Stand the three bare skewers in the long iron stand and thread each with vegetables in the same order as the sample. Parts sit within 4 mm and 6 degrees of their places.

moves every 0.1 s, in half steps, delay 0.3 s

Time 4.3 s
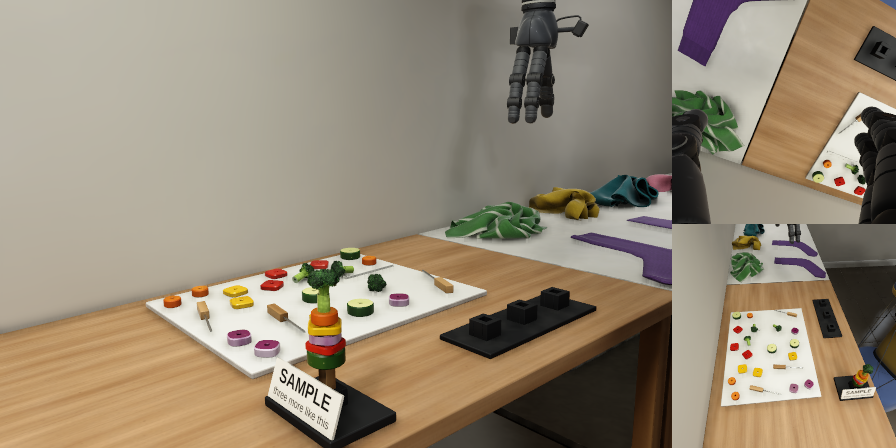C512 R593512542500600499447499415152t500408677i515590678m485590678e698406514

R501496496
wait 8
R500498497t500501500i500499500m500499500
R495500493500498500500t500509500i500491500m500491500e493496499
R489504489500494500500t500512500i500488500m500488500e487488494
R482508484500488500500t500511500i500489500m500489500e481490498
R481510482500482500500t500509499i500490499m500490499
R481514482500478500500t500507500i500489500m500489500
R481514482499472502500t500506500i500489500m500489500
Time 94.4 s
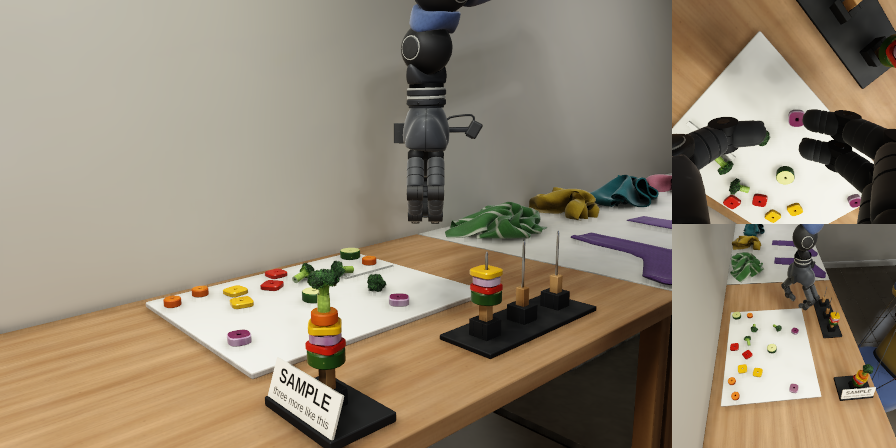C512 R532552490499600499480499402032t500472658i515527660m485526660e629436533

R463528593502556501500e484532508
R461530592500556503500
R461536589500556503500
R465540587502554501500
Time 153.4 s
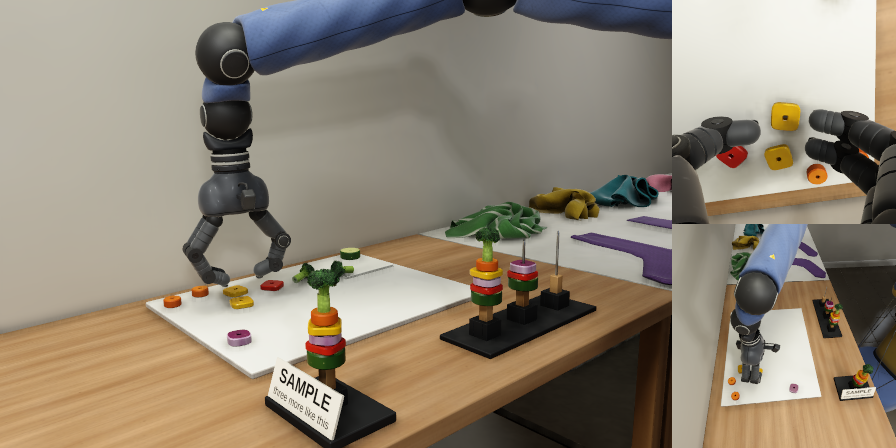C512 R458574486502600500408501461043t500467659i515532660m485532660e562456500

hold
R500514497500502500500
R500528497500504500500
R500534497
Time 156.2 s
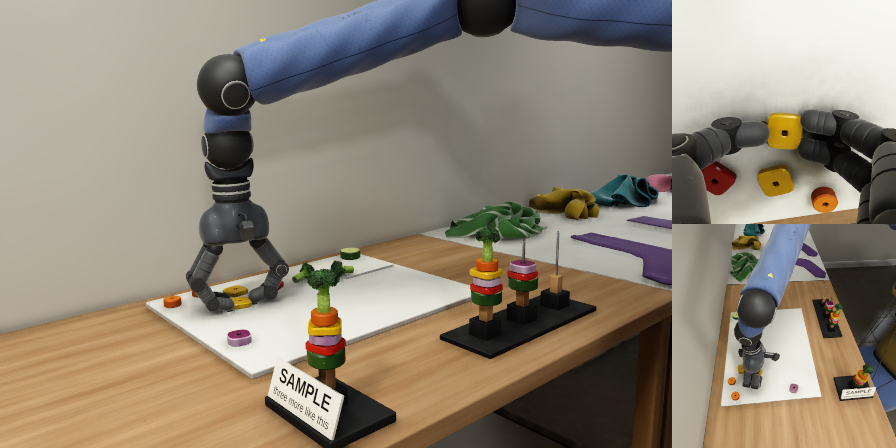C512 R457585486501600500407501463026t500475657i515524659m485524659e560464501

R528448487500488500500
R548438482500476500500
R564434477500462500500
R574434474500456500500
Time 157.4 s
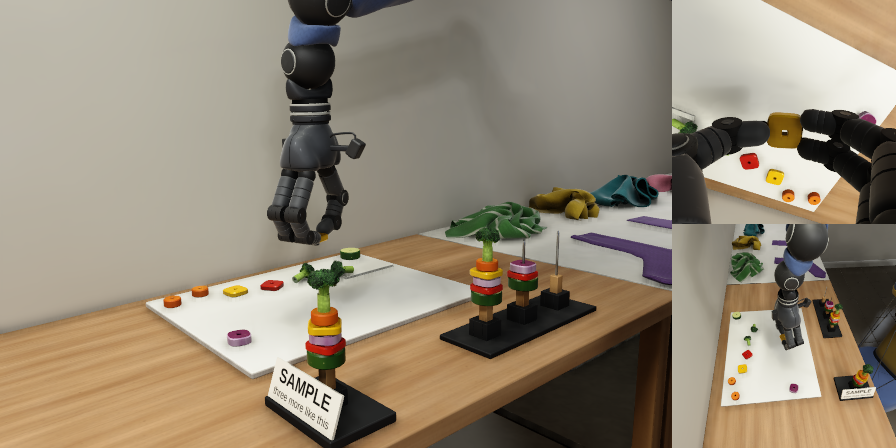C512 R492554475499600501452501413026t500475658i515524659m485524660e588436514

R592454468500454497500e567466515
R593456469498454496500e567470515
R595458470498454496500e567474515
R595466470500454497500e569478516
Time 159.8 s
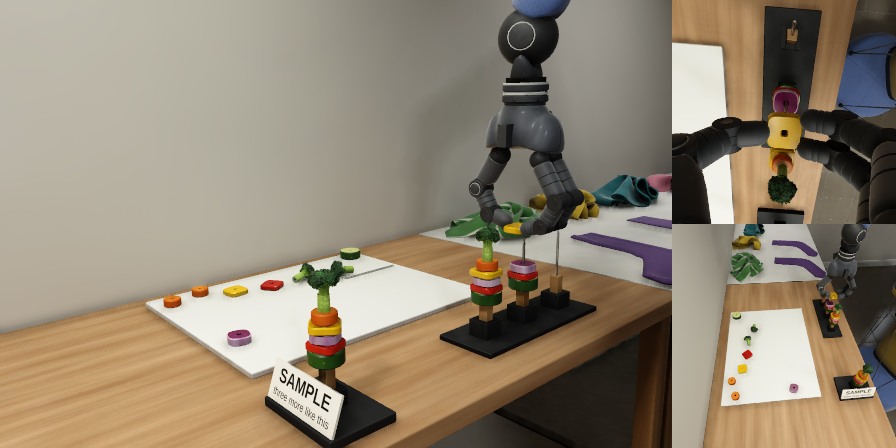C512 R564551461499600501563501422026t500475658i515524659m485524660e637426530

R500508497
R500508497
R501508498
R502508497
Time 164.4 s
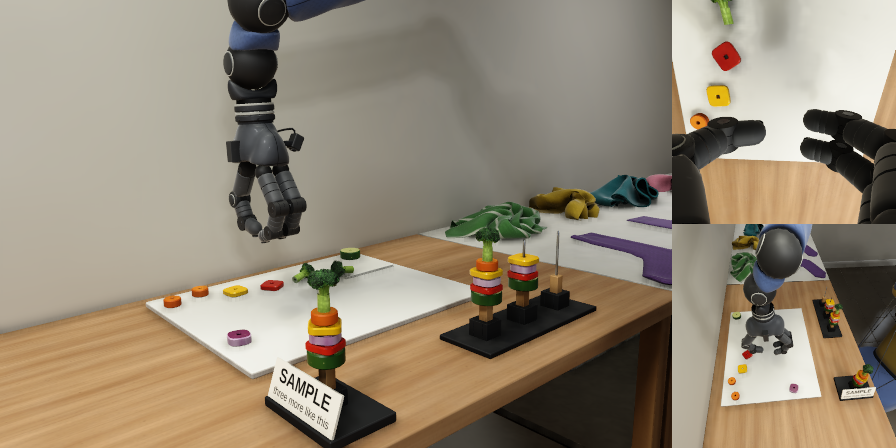C512 R467556481502600498562497422033t500471659i515527660m485527660e573435500

R406540515503510502500
R409542515503512502500
R420542514502516501500
R436538510503518502500
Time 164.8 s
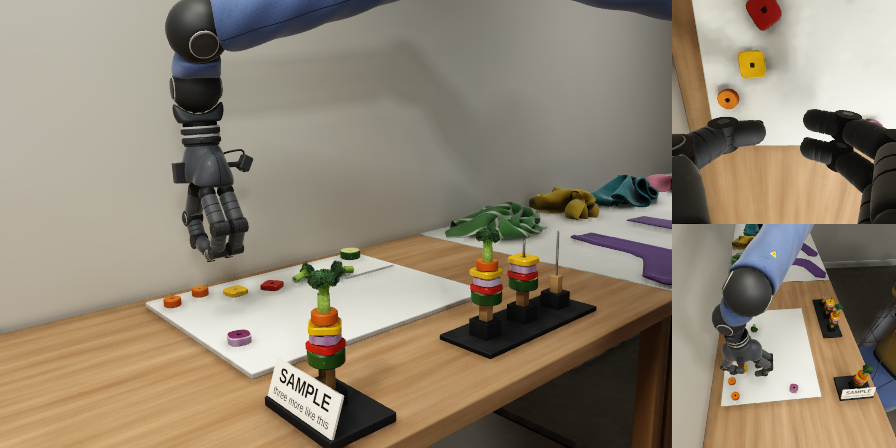C512 R445564485502600497558496419033t500471659i515527660m485527660e555447486

R461530505503512502500
R484522500
R497510500503502502500
R501500498
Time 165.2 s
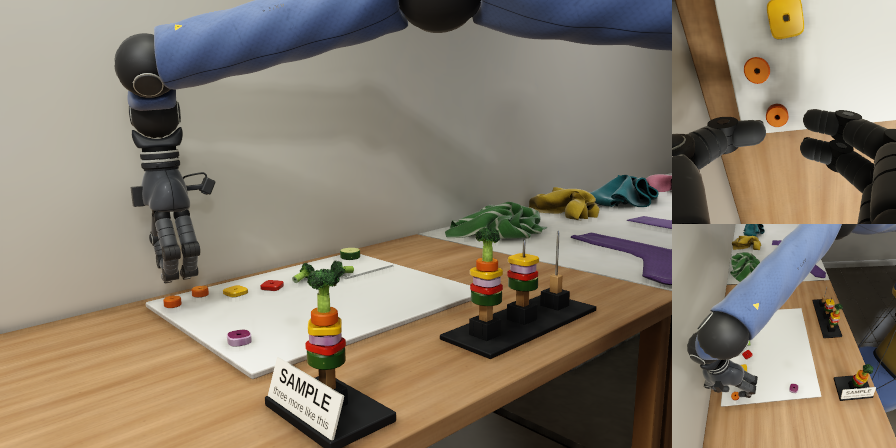C512 R429573488502600497548496413033t500471659i515527660m485527660e538465467

hold
hold
hold
hold
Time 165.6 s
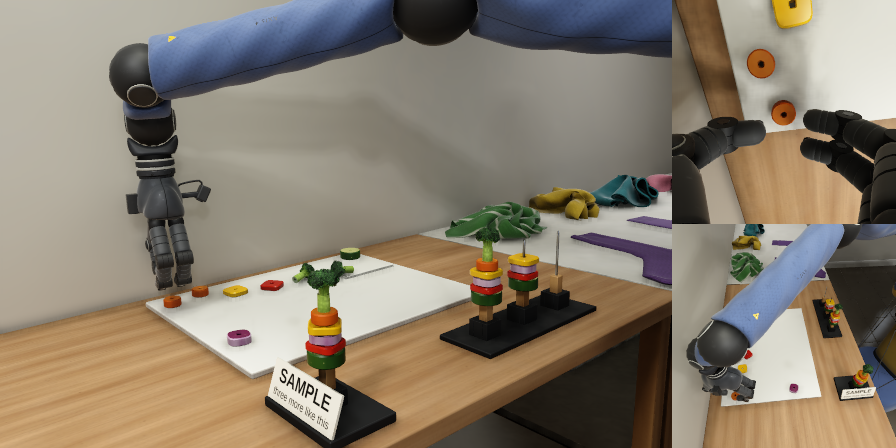C512 R427575489501600497547497412033t500471659i515527660m485527660e535470464

R507500498
hold
hold
R505498497
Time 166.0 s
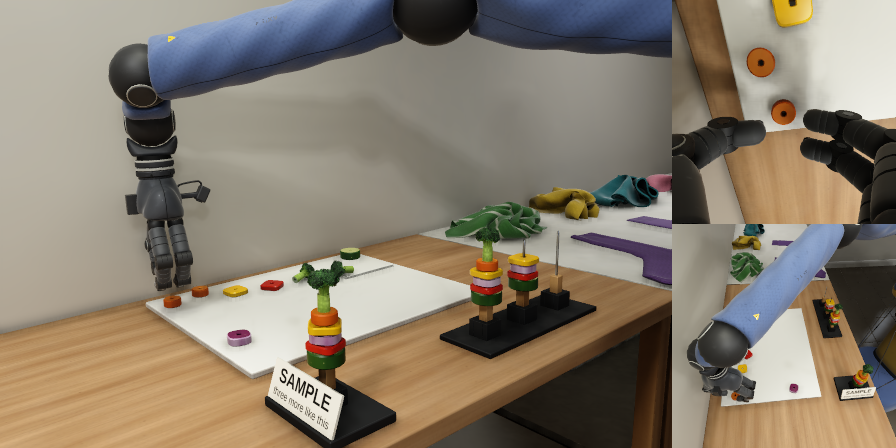C512 R427575489501600498547498412033t500471659i515527660m485527660e535470464

hold
hold
R508512499
R512528501
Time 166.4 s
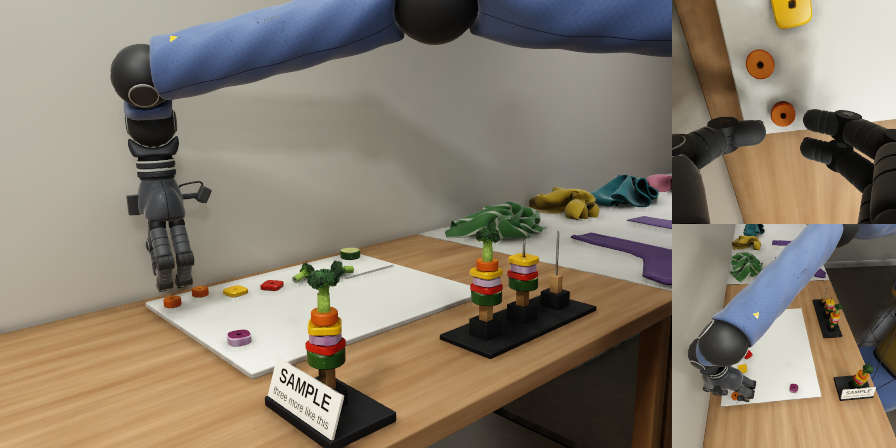C512 R428575489501600498547498412033t500471659i515527660m485527660e536469465

R509534502
R504532498
R502526494
R502518494
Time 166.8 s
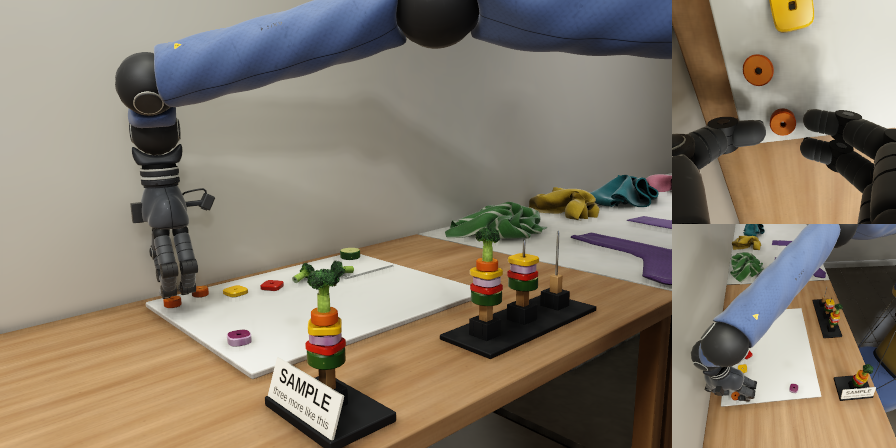C512 R429580490501600498547498412033t500471659i515527660m485527660e537470466

R502506497
hold
hold
Rt500504501i500496500m500496500
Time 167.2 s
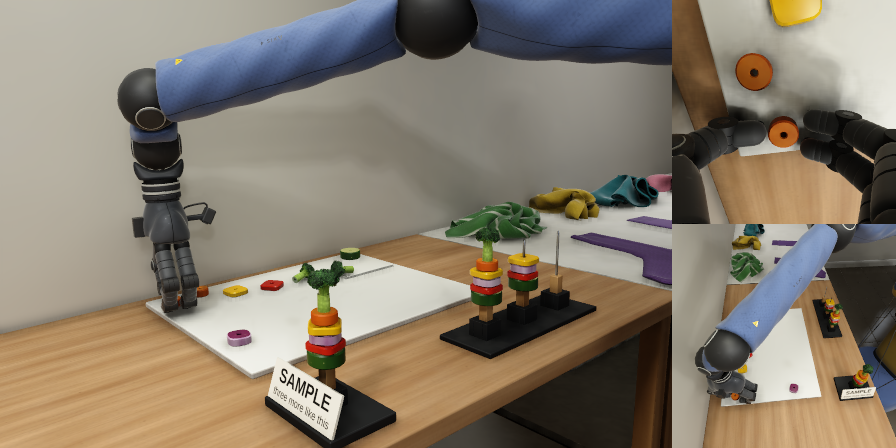C512 R428585489501600498547498412032t500472658i515527660m485527660e536474467

Rt500505501i500495500m500495500
R505504497
Ri500495500m500495500
Rt500502501i500495500m500495500
Rm500495500
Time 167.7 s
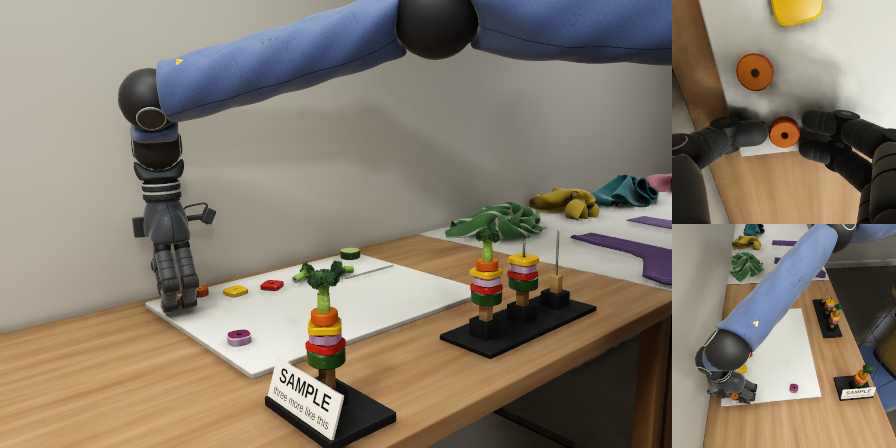C512 R428585489501600498547498412027t500475658i515524660m485524660e536474467

Rt500497500i500499500m500501500
Rt500500499i500499499m500499499
Rt500503498i500497498m500497498
Rt500506498i500497498m500495498
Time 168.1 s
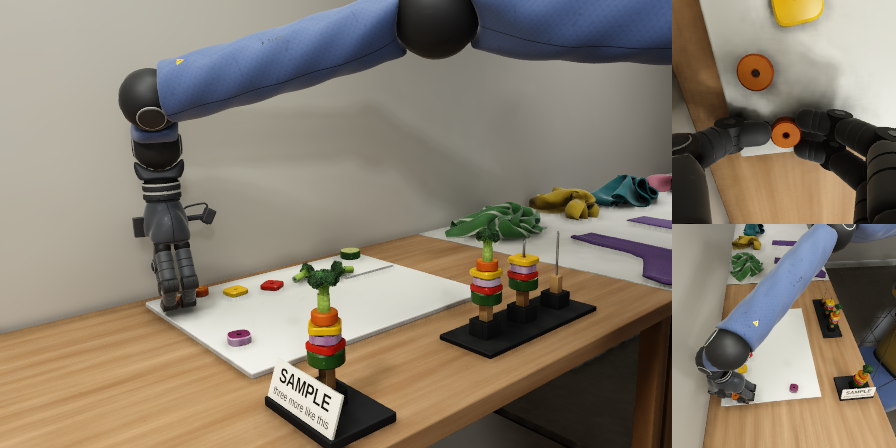C512 R428585489501600498547498412020t500477658i515519660m485520660e536474467

hold
Ri500496499m500495499
Rt500505499
hold
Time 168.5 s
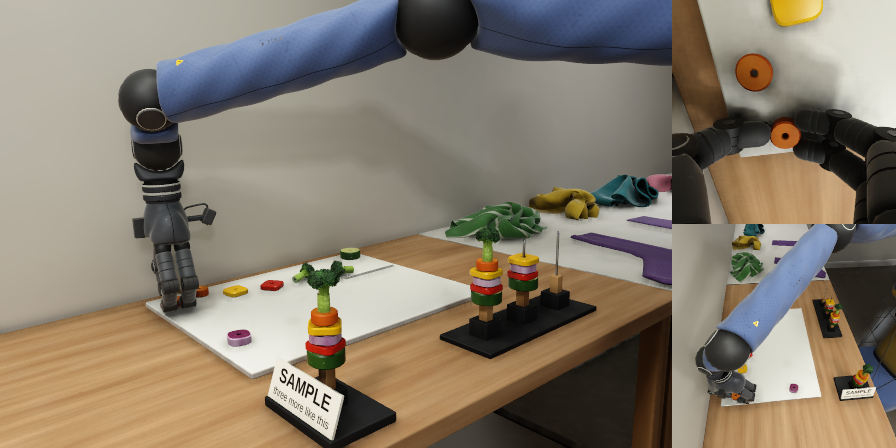C512 R428585489501600498547498412019t500477657i515519659m485520659e536474467

hold
R505490497
R508478496
R525460491500498500500
R548448484500494500500
R570440482500492500500e555422569
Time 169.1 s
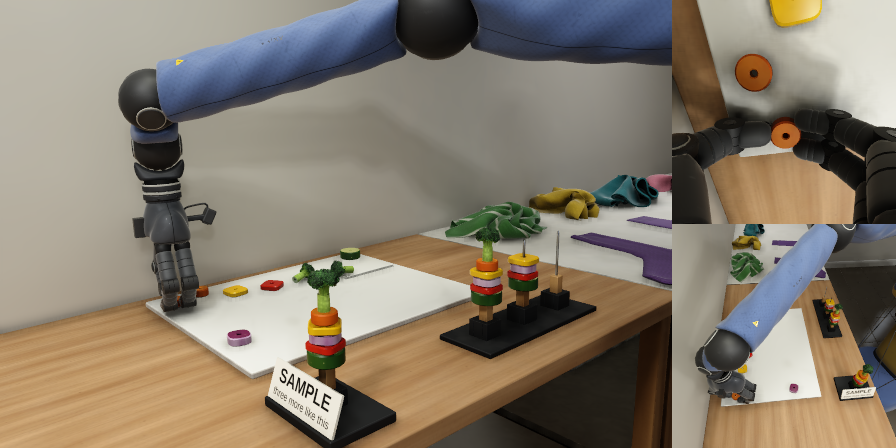C512 R429584489501600498547497412019t500478657i515519660m485520660e536474467

R584438477498492499500
R589440474498492499500
R591444472498492499500
R591446472500494497500i500495498m500494497
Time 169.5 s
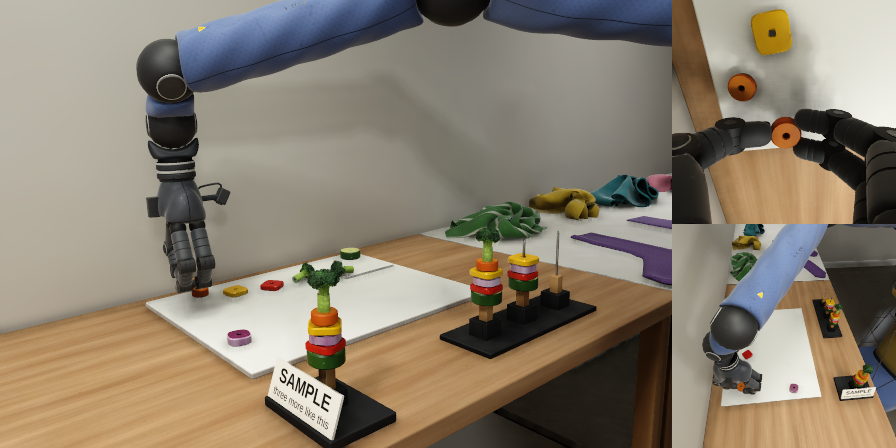C512 R438575487501600498551498414019t500478657i515519660m485520660e546459480

R592448473498494496500
R592450473e565456544
R594450475497496498500
R593452472500496497500
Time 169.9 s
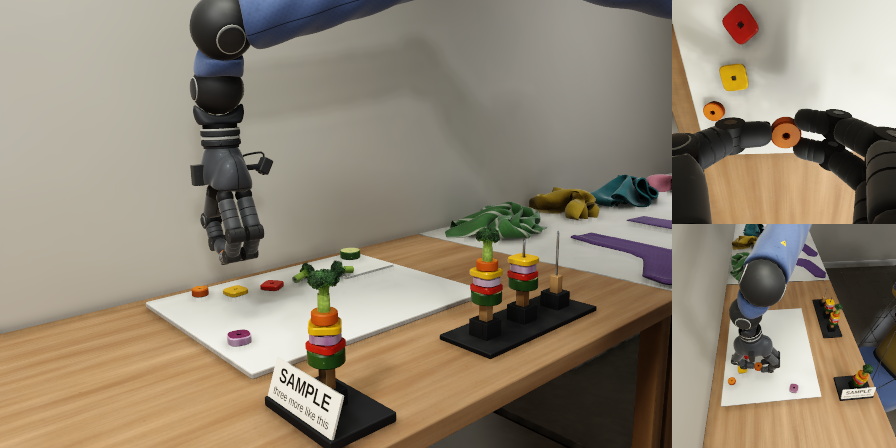C512 R457562481500600499555499417018t500478657i515519660m485520660e563444496

R595454473500496497500
R595456473
R597458474498498496500e566472532
R598460473498498496500e566472529
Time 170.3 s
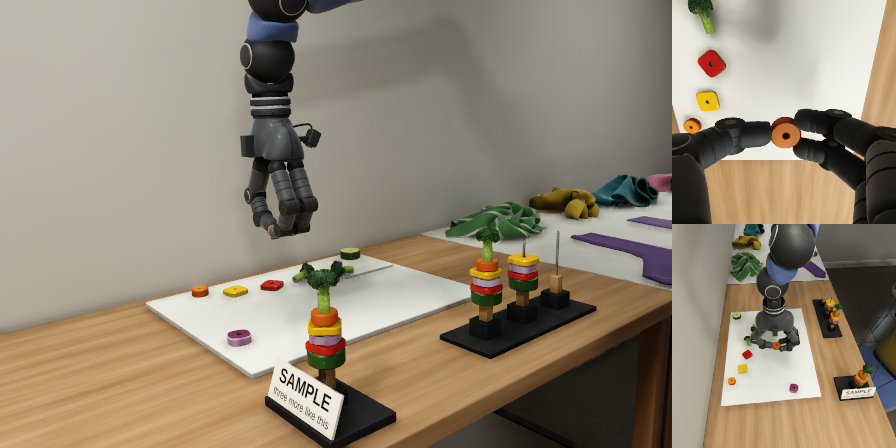C512 R478552476500600499558499419018t500478657i515518660m485520660e580434506

R596462471498498496500e566478529
R599466474498498496500e569482529
R601468475498498496500e570486527
R599470474500498497500e568482523
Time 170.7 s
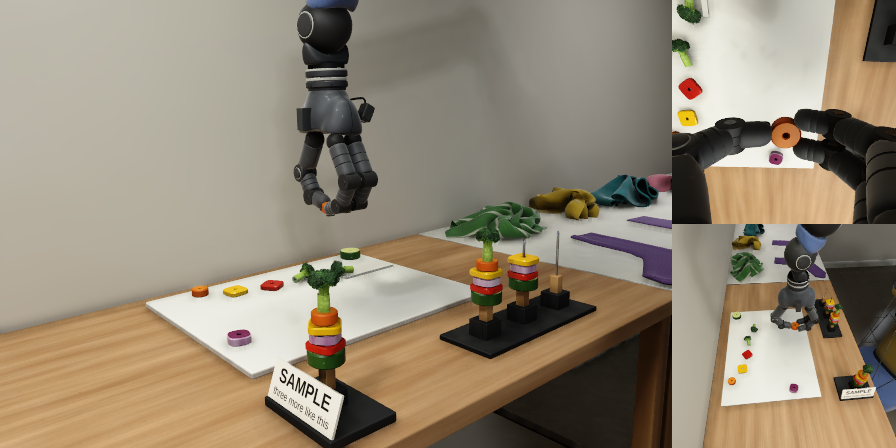C512 R499543470500600499560499420018t500478657i515518660m485520660e596426514

R599476474500498497500e572462509
R602484474e573464507
R605490473498498496500e573486517
R601502478e569504526
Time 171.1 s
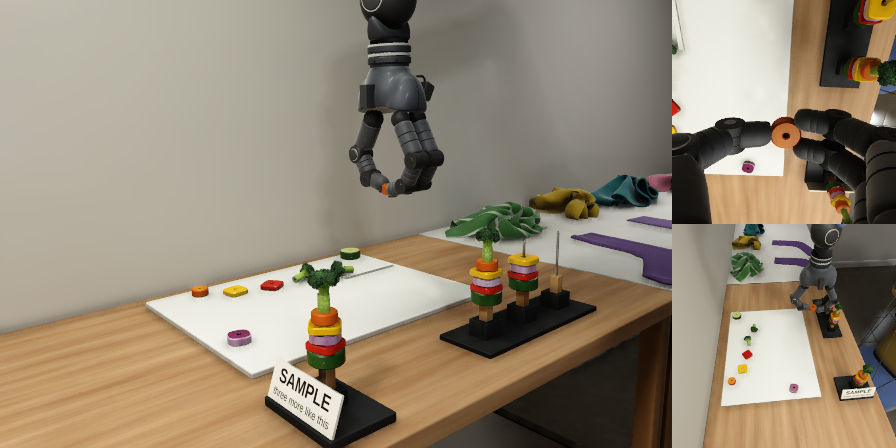C512 R521536465500600499561499421018t500478657i515518660m485520660e613421519

R600516482e563516530
R590538487e549528531
R576556491e532538530
R549560496e515538527
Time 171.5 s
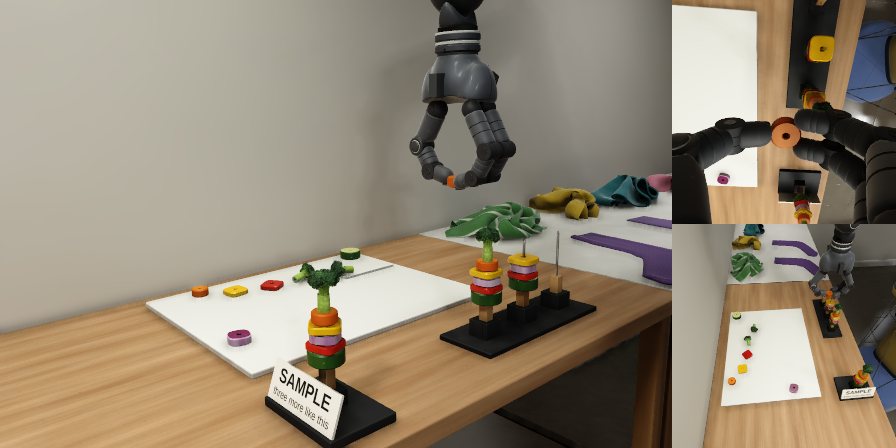C512 R544534460501600498562498422018t500478657i515518660m485520660e629416522

R527552498
R514534501
R509512502
R506502499
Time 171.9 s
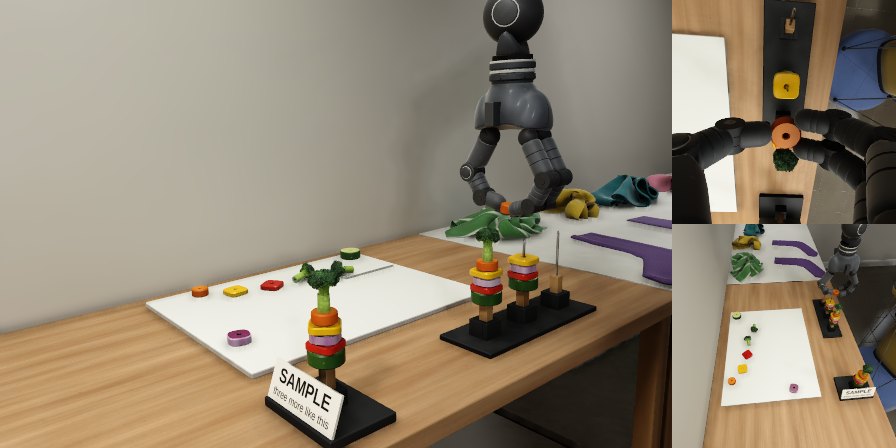C512 R560545459501600498562497422018t500478657i515518660m485520660e636423528

R502498497t500504500
hold
hold
hold
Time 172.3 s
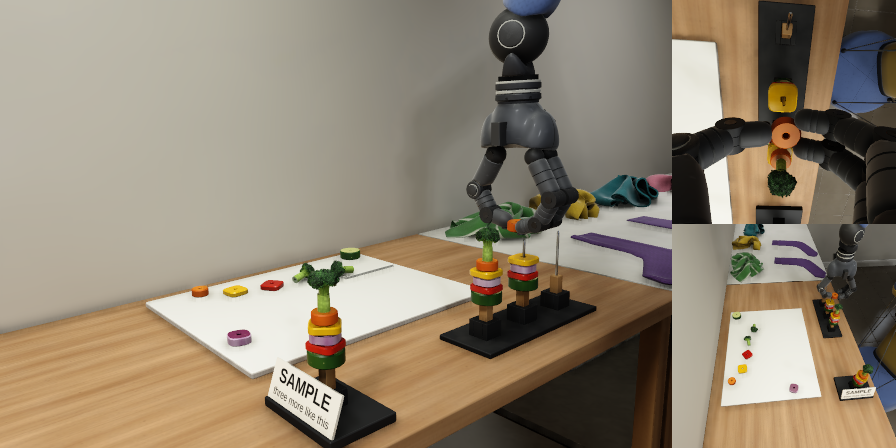C512 R563550459502600497562497421018t500478657i515518660m485520660e636426530

hold
R500496497
R498496496
hold
R500498497
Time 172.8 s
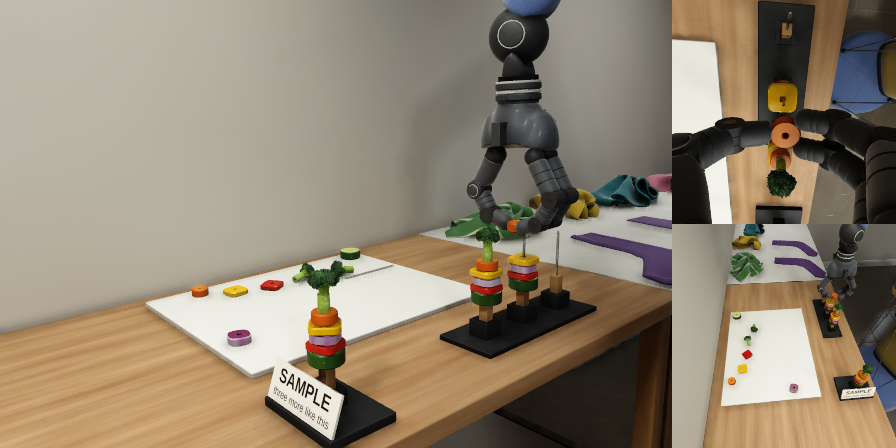C512 R563550459502600497562497421019t500478658i515518660m485520660e636426530

hold
hold
R512500507
R520504516
R519508515
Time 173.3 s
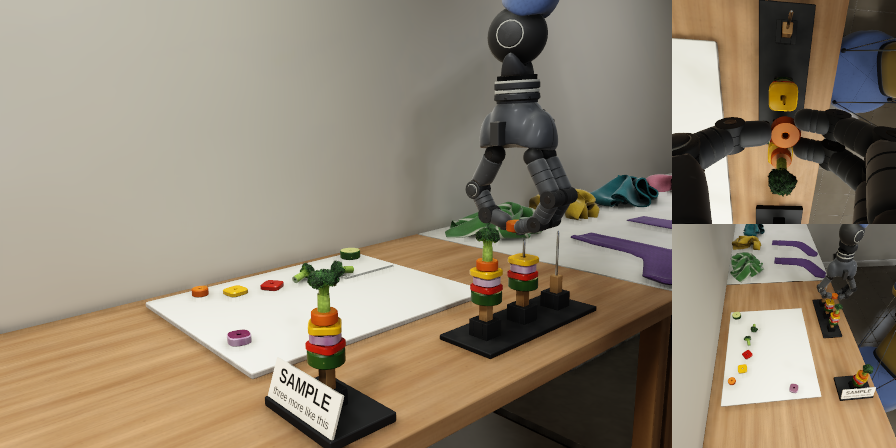C512 R562550459502600497562497421019t500478658i515518660m485520660e636426530

R512510507
R507510501
R502508497
R500508497
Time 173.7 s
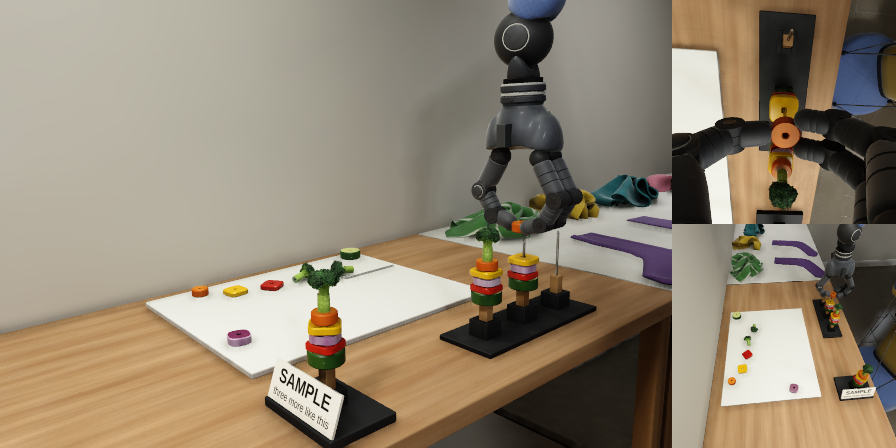C512 R565552462502600497562497421019t500478658i515518660m485520660e640428532

R500508497
R502508497
R502510497
R500516497e496510505
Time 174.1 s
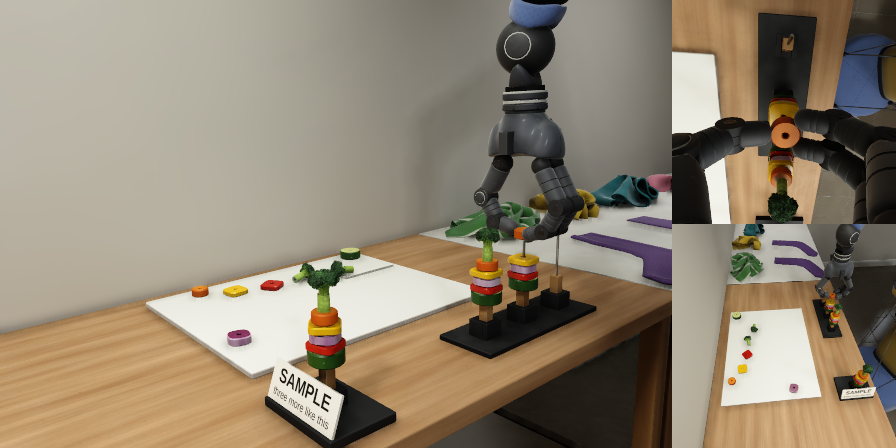C512 R566554463502600497562497421019t500478658i515518660m485520660e640430532

R500520497e495512503
R500516497e498514506
R501510498t500504498i500496498m500495497
Rt500501499i500499499m500498499
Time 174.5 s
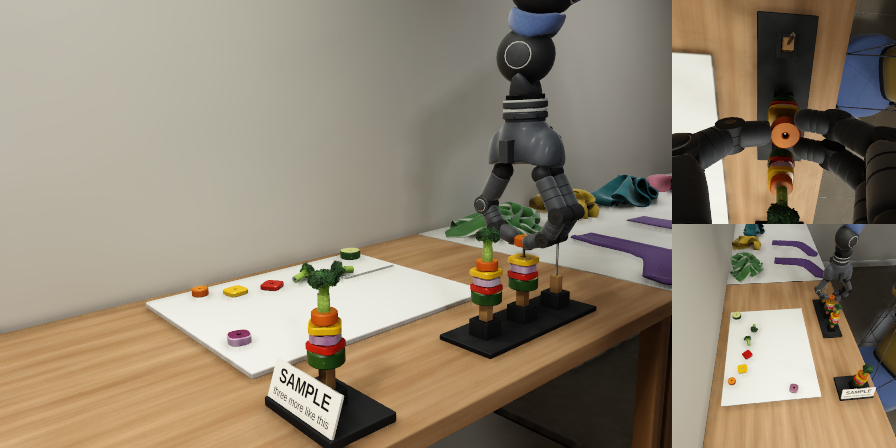C512 R566557463502600497562497421019t500478658i515518660m485520660e638431533

Rt500499500i500501500m500501500
R501498496t500498500i500502500m500502500
Rt500497500i500504500m500504500
Rt500495501i500505500m500505500
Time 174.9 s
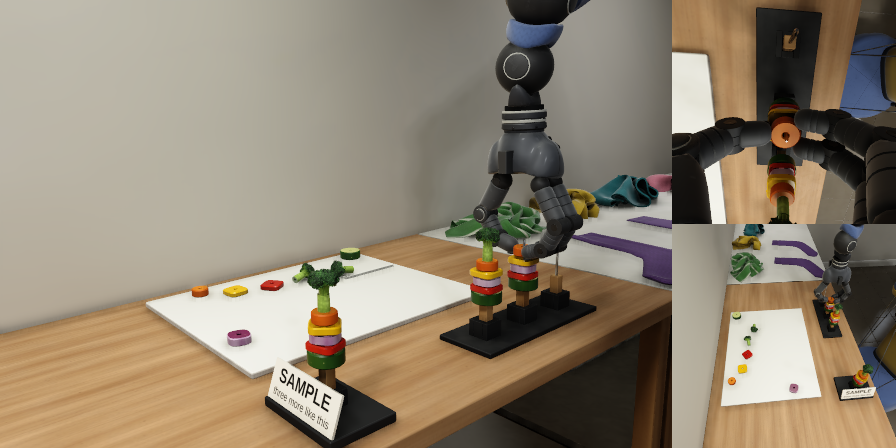C512 R566560463502600497562497421019t500477658i515518660m485520660e637433533

Rt500495500i500507500m500505500
Rt500497500i500505500
Rt500499500
hold
